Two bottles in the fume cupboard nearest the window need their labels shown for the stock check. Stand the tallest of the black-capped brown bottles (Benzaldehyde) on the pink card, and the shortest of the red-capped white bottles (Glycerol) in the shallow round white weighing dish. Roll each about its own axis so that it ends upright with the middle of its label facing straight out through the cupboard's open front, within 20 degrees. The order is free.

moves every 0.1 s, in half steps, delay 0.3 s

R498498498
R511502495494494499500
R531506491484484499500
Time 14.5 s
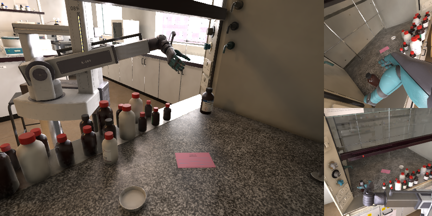C524 R531544497587541474464517408093t515490622i521603619m504605623r487605619l472601598e474527526

R554512481472474499500
R571518468462466500500
R579520449456460502500
R581520429451460504500
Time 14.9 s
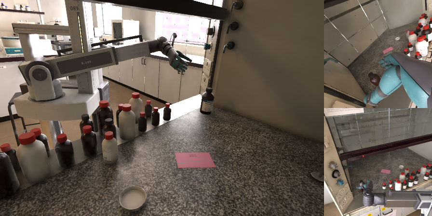C524 R536545497589539477471510405093t515490622i521603619m504605623r487605619l472602598e475529524

R576514417451460505500
R570508416453460506500
R565502428455458504500
R562496443455456504500
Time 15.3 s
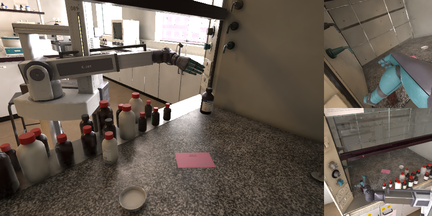C524 R553549486593536490498478403093t515490622i521603619m504605623r487605619l472602598e481541511

R554492455455454504500
R546492462455452504500
R535494465455452504500
R529496469453454504500
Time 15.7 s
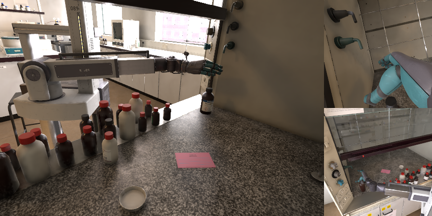C524 R567550474592540505527449418093t515490622i521603619m504605623r487605619l472602598e487548489

R523498470454456502500
R517500469451458504500
R511506469451458504500
R507508471451458505500
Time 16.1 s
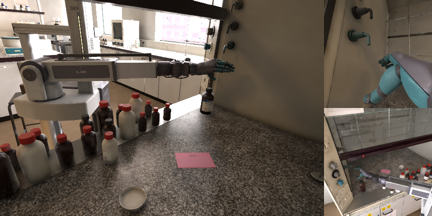C524 R575549468586547520551428452093t515490622i521603619m504605623r487605619l472602598e492549469

R505512470449458505500
R503518470449460505500
R501520470451458507500
R499518472455456510500
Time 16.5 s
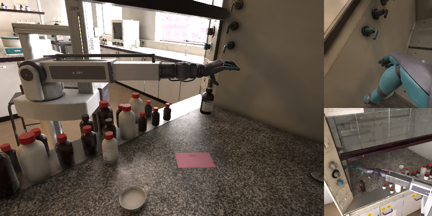C524 R577552463577559526561421496093t515490622i521603619m504605623r487605619l472602598e496547451

R498514480461452510500
R495512493465450513500
R491510515463450513500
R486510539461450510500
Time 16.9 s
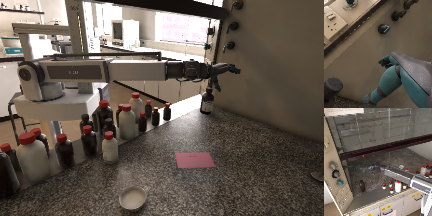C524 R577557458566571525560431540093t515490622i521603619m504605623r487605619l472602598e504543437

R485510551457450506500
R484514545456452502500
R479512532456454500500
R476510524456454498500
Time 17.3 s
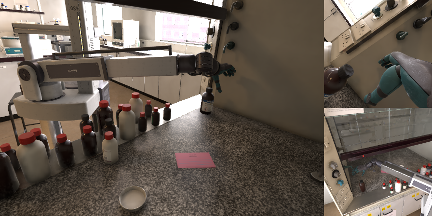C524 R575560463551583524544451576093t515490622i521603619m504605623r487605619l472602598e514535431

R468508517458452496500
R459508508462450496500
R454504502470456497500
R454500498478464500500
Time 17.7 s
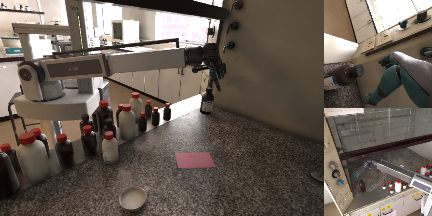C524 R571563469546588512514479597093t515490622i521603619m504605623r487605619l472602598e522528438

R464498497488476501500
hold
hold
hold
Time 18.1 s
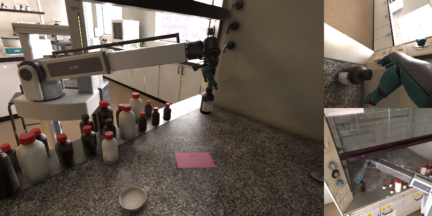C524 R562565470545589508485499599093t515490622i521603619m504605623r487605619l472602598e523523442

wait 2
R496496498
R496496496
R496496496
hold
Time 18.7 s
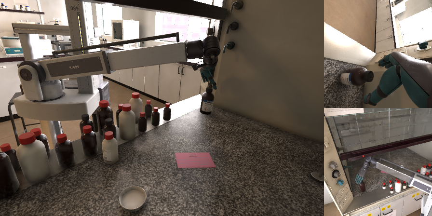C524 R561565470544589508483500598093t515490622i521603619m504605623r487605619l472602598e522523442

hold
R498502500
R498526502500498500500t500504500i500497501m500496500r500496500l500498501
R499554506t500507500i500494502m500493500r500493500l500495503
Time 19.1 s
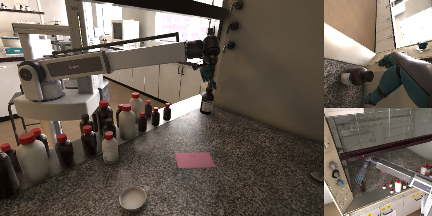C524 R561564469544589508483500598093t515490622i521603619m504605623r487605619l472602598e522523441

R500574504t500510500i500491503m500490500r500490500l500493504
R498576500t500508501i500496501m500498500r500495500l500496502
R498568498t500500499i500501500m500499500r500501500l500501499
R498550498t500501500i500499500m500498500r500499500l500501500
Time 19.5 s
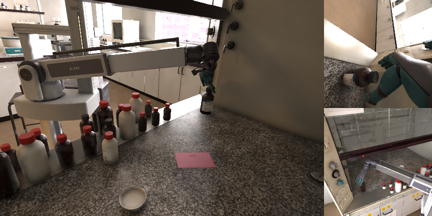C524 R561572471544590508482500598090t515495622i521600620m504600623r488600620l472598600e522528442

R498526498t500506500i500496501m500497500l500498501
R496508498498500500500t501520500i500489502m500494500
Rt500501500i500501500m500498500l500499501
Rt500499500i500499500l500499500
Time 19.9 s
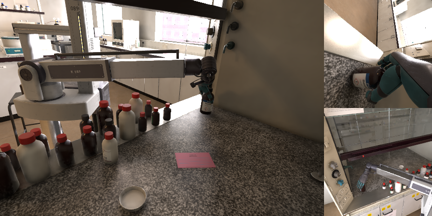C524 R561585471544589508482500598082t515499622i521596621m504597623r488597620l472597601e522540442

Rt499489499i500504499m500501500
Rt500494500
Rt500501500i500492501m500496500r500498500
Rt500508500i500487501m500493500r500494500l500497501
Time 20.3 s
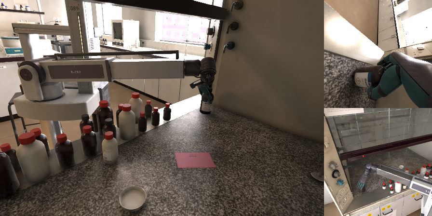C524 R561586471544590508482501598073t515505622i521593622m504594623r488595620l472594602e522541443

Rt500511500m500490500r500491500l500498501
Rt500510500i500493500m500489500r500489500
Rt500508500i500499500m500489500r500489500l500498501
R498498498t500502500i500494500m500501500r500492500l500495502
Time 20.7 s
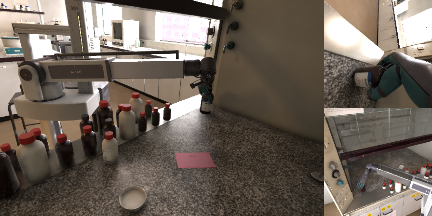C524 R561585471544590508482501598066t515506622i521584623m504589623r488592620l472592603e522541443

Rt501515498i499486499m500499499l501492503
Rt502529494i499479498m500495498l501491503
Rt502531493i499478498m500492498l500493502
Rt503534491i499474496m500489498r500498500l500495501
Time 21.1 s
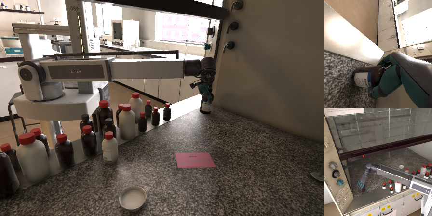C524 R561585471544590508482501598058t515509622i521583623m504583623r488580620l472589604e522541443

R496488496500502500500i499473496r500495500l500494501
R495474489500508500500l500495501
R492462479502522500500r500495499
R487460465502538500500r500494499
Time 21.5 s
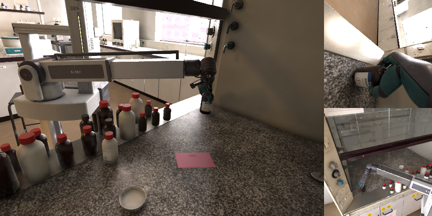C524 R561585470544590507482501598055t515512622i521582623m504582622r488578620l472580607e522541443

R482466452500552498500
R479474442500560498500t501531492i499474497m501491499
R476480433500562500500t501529492i499475497m501492499
R477482428500562500500t500527493i499477497
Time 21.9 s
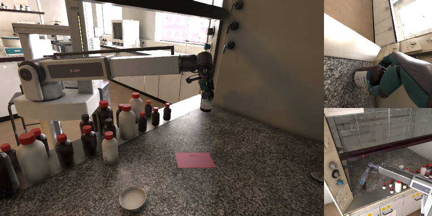C524 R559579465544590499502500600054t516512623i521582623m503581622r487574619l472576608e517536441

R475484423498562500500t500526494i499479498m501493499
R475486419498562500500t500525494m501494499
R476490415498562500500t500524494r500498500
R474492413498564500500t500523494
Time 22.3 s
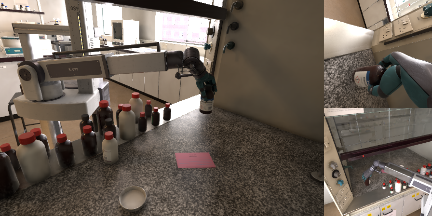C524 R555576451539590481544500590054t516512623i521582623m504581623r487574619l472576608e503533438

R474492411498564500500
R474492411498562498500t499524494
R476494409498562498500
R474498409500564500500
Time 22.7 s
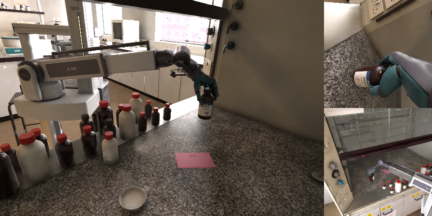C524 R549574433526590465579501561054t516512623i522582623m504581623r487574620l472575608e493532436

R477498407500564500500t500525494i499478497m501493499
R477500407498564502500
R476500409498562502500
R476502411498562502500
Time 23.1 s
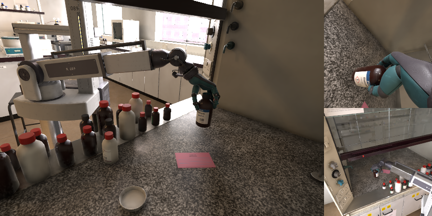C524 R544574415509590458598500521054t515512623i522582623m504581623r487574620l472575608e489532432

R476504411498564500500
R478506414498564500500t500523494i498479498
R478508416498562502500
R479510420498562502500
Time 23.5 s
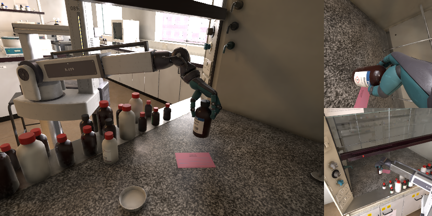C524 R538575396489590458597501477054t515512623i522582623m504581623r487574620l472575608e491532427

R483510426498562502500
R486512436498560502500t500524494m500493499
R489514451498550502500
R491516465500536502500
